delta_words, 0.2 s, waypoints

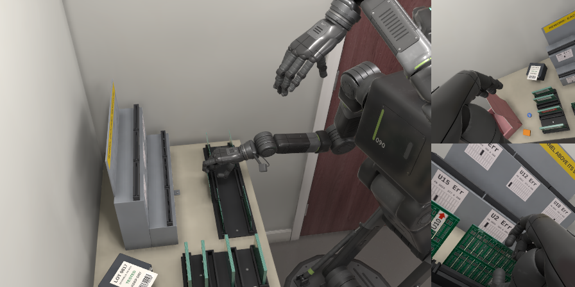R -14 1082 1034, -52 85 -8, -84 -53 -12, 21, tips 17 22 107, 17 72 108, 6 44 74, -10 40 66, -22 39 60. L 190 508 777, 0 100 0, 91 0 42, 96, tips 15 12 123, 21 -106 124, 4 -106 125, -13 -107 122, -28 -104 102. Base. Camera 1960, 0 67 74, 100 0 0

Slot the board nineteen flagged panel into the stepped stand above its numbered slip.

R right 8 down 4 away 2 tipnear 1 tipleft 4 close 1t500500500i500497501m500500501r500500500l500500500 L right 0 tipaway 0 B500500500
